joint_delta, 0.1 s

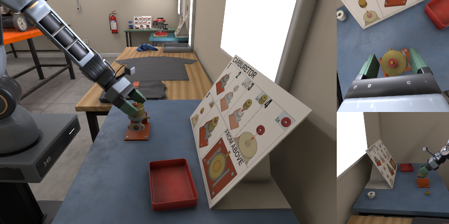R joints -26 6 140 -106 27 -46, 456 99 109, 73 -13 -67, -19 -98 -1, 74. Torso joints 460. Camera 591 -518 427, -3 87 -48, 100 4 0

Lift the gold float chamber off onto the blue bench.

R500501501495502506495
